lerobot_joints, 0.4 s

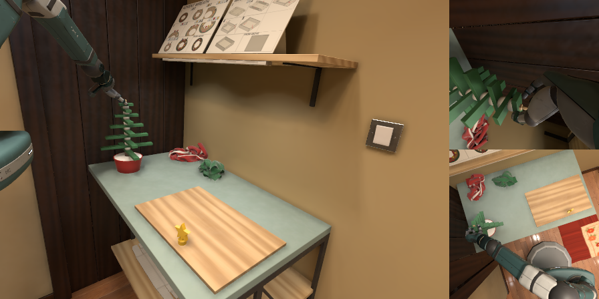R joints -64 30 99 -6 -60, 384 601 343, 69 22 -69, -30 95 0, 21, tips 15 22 124, 15 72 125, 6 43 74. Torso joints 755. Base. Camera 413 -659 520, 35 88 -30, 93 -35 8
{"j1.pos": -63.5, "j2.pos": 30.4, "j3.pos": 98.9, "j4.pos": -6.3, "j5.pos": -60.3, "grip.pos": 22, "thumb_x.pos": 14.9, "thumb_y.pos": 21.8, "thumb_z.pos": 124.2, "index_x.pos": 15.1, "index_y.pos": 72.2, "index_z.pos": 125.0, "middle_x.pos": 6.5, "middle_y.pos": 43.0, "middle_z.pos": 73.9, "t1.pos": 755.5, "forward.pos": 0.0, "left.pos": 0.0, "turn_left.pos": 0.0}

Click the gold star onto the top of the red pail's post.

{"j1.pos": -60.4, "j2.pos": 21.3, "j3.pos": 107.5, "j4.pos": -1.9, "j5.pos": -55.7, "grip.pos": 27, "thumb_x.pos": 14.9, "thumb_y.pos": 18.2, "thumb_z.pos": 124.2, "index_x.pos": 15.1, "index_y.pos": 75.6, "index_z.pos": 125.0, "middle_x.pos": 6.5, "middle_y.pos": 43.1, "middle_z.pos": 74.2, "t1.pos": 755.5, "forward.pos": 0.0, "left.pos": 0.1, "turn_left.pos": 0.0}
